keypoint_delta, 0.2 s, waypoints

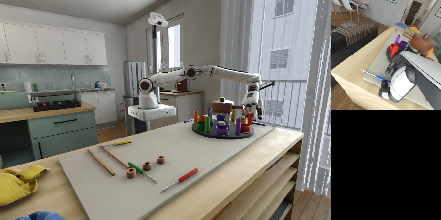R 549 283 962, 20 95 -23, -75 0 -66, 12, tips 24 43 154, 24 91 157, 9 62 106, -14 57 94, -30 56 85. Base. Camera 315, -1 20 98, 100 3 0

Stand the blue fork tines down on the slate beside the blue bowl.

R500503500496501497504501503t500499500i500500500m500500500r500500499l500499499 B500500500
